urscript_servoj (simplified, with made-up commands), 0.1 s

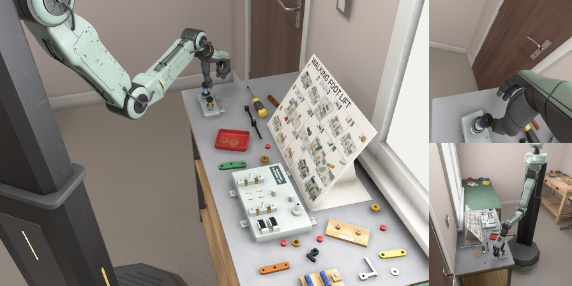R joints 10 21 80 -3 -62 5, 723 -103 84, 3 0 -100, 97 -24 3, 56, tips 15 20 148, 31 95 150, 8 96 150, -13 48 80. Torso joints 735. Base. Camera -577 -665 965, 70 31 -65, 37 -93 -5
servoj([0.1737, 0.3603, 1.4032, -0.0499, -1.0904, 0.0819])
rq_move(131)
set_thumb([0.015, 0.020, 0.148])
set_index([0.031, 0.095, 0.150])
set_middle([0.008, 0.096, 0.150])
set_ring([-0.013, 0.048, 0.080])
set_torso([0.735])
set_base([0.000, 0.000, 0.0000])

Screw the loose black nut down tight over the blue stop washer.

servoj([0.1576, 0.3299, 1.4468, -0.0606, -1.1057, 0.0975])
rq_move(115)
set_thumb([0.016, 0.013, 0.148])
set_base([0.000, 0.000, 0.0002])
